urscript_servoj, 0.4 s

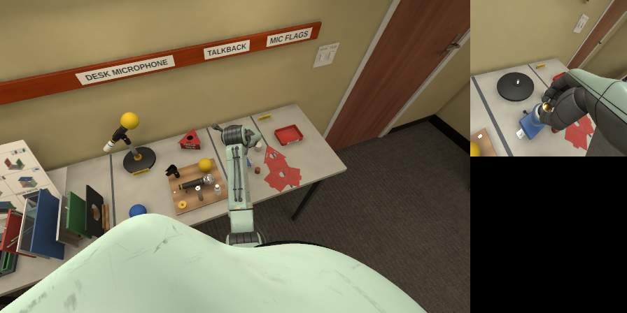R joints -51 17 95 -19 -79 48, 507 451 155, -2 20 -98, 100 8 0, 21, tips 20 35 148, 32 75 150, 9 75 151, -14 51 67. Torso joints 806. Base. Head 46 55. Camera 80 52 915, 39 41 -82, 72 -69 0
servoj([-0.8814, 0.3026, 1.6521, -0.3309, -1.3714, 0.8324])
rq_move(209)
set_thumb([0.020, 0.035, 0.148])
set_index([0.032, 0.075, 0.150])
set_middle([0.009, 0.075, 0.151])
set_ring([-0.014, 0.051, 0.067])
set_torso([0.806])
set_base([0.000, 0.000, 0.0000])
set_head([0.8084, 0.9665])

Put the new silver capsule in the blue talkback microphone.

servoj([-0.8552, 0.3170, 1.7131, -0.2861, -1.4104, 0.8009])
rq_move(161)
set_thumb([0.019, 0.024, 0.149])
set_index([0.031, 0.087, 0.150])
set_middle([0.009, 0.089, 0.150])
set_ring([-0.013, 0.048, 0.075])
set_base([0.000, 0.000, 0.0004])
